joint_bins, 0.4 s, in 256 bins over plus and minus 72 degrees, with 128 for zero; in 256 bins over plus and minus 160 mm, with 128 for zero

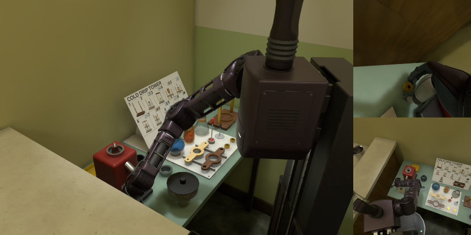R joints 46 21 -95 72 10 -48 84, 499 -43 23, 0 0 -100, 100 10 0, 29, tips 12 18 104, 20 59 106, 5 60 106, -9 36 48, -18 35 44. Torso joints 782. Base. Camera 241 658 860, 6 -86 -50, -100 -7 0

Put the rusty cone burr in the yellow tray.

126 141 132 161 95 110 144 112 128 128 128 128 128 128 128 128 128 128 127 131 128 127 130 128 128 128 128
